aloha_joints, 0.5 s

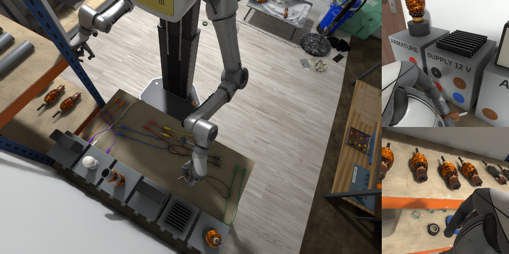R joints -34 11 -12 134 -12 -65 49, 327 -329 847, 12 17 -98, 82 -57 0, 13, tips 16 30 122, 18 72 124, 7 47 80, -11 44 71. L joints 2 32 -5 102 9 -58 79, 611 455 887, 41 -35 -85, -62 -78 2, 0, tips 18 -40 122, 20 -61 123, 7 -49 67, -11 -47 60. Torso joints 841. Base. Camera 739 484 1720, -38 -13 -92, -49 87 8
[0.032, 0.552, -0.090, 1.783, 0.163, -1.019, 1.382, 0.00, 0.018, -0.040, 0.122, 0.020, -0.061, 0.123, 0.007, -0.049, 0.067, -0.011, -0.047, 0.060, -0.596, 0.197, -0.205, 2.337, -0.217, -1.126, 0.852, 0.13, 0.016, 0.030, 0.122, 0.018, 0.072, 0.124, 0.007, 0.047, 0.080, -0.011, 0.044, 0.071, 0.841, 0.000, 0.000, 0.000]

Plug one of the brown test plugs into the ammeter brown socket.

[0.133, 0.207, -0.105, 1.613, -0.486, -1.279, 1.872, 0.00, 0.020, -0.062, 0.112, 0.023, -0.042, 0.111, 0.007, -0.048, 0.068, -0.011, -0.047, 0.060, -0.597, 0.196, -0.205, 2.338, -0.218, -1.125, 0.852, 0.13, 0.017, 0.029, 0.122, 0.018, 0.072, 0.124, 0.007, 0.047, 0.079, -0.011, 0.044, 0.070, 0.841, 0.000, 0.000, 0.000]
